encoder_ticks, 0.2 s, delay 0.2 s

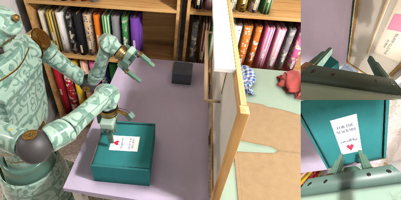R joints 107 21 -96 93 -118 104 35, 515 -66 145, 0 0 -100, 7 -100 0, 44. L joints 44 9 2 125 156 125 -134, 590 243 238, 81 -17 -55, 54 -11 83, 110. Torso joints 248. Base. Camera 776 -724 944, -12 74 -66, 99 17 0
3269,2289,955,3103,709,3229,2442,44,2546,2152,2071,3470,3818,3469,519,110,248,0,0,2048

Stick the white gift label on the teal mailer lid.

3304,2334,982,3131,740,3248,2419,61,2546,2152,2071,3471,3818,3469,519,110,248,0,0,2048
